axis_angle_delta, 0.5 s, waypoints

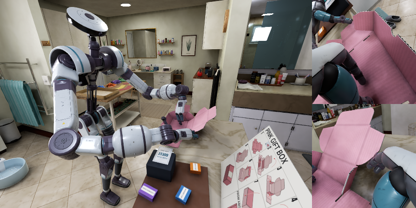R 703 -47 35, -24 64 -73, 91 41 5, 119, tips 21 -30 143, 30 141 147, 6 141 148. L 656 174 27, 16 13 -98, -6 99 12, 16, tips 21 -33 153, 23 -83 155, 9 -54 93. Base. Camera 835 -812 585, -34 86 -38, 93 36 -3

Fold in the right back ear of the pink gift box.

right position: -2.8 4.4 -0.6; rotation: -0.29 -0.02 -0.96 0.3; thumb: 0.0 0.4 0.2; index: 0.0 0.0 0.0; middle: 0.0 0.0 0.0
left position: 0.0 -0.3 -1.8; rotation: 0.86 0.51 0.05 1.2; gripper: 3.2; thumb: -0.1 0.0 0.0; index: -0.3 -3.3 0.1; middle: 0.0 0.0 0.0
base: 0.0 0.0 -0.1
